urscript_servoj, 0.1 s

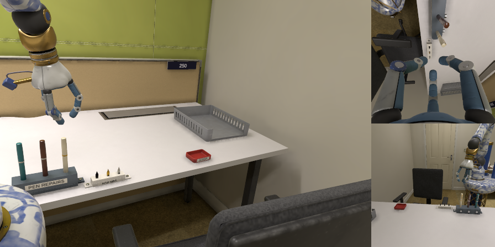R joints -68 7 -70 130 -1 35 -1, 431 -23 241, 22 -12 -97, 97 3 22, 28, tips 0 -22 146, 19 11 146, -19 11 146. Torso joints 529. Base. Camera -268 -325 495, 94 -4 -34, -1 -100 9
servoj([-1.1904, 0.1156, -1.2208, 2.2636, -0.0115, 0.6103, -0.0209])
rq_move(205)
set_thumb([0.000, -0.022, 0.146])
set_index([0.019, 0.011, 0.146])
set_middle([-0.019, 0.011, 0.146])
set_torso([0.529])
set_base([0.000, 0.000, 0.0000])

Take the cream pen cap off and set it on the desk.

servoj([-1.1009, 0.1142, -1.1385, 2.2642, 0.0475, 0.5771, -0.2380])
rq_move(204)
set_index([0.019, 0.011, 0.147])
set_middle([-0.019, 0.011, 0.147])
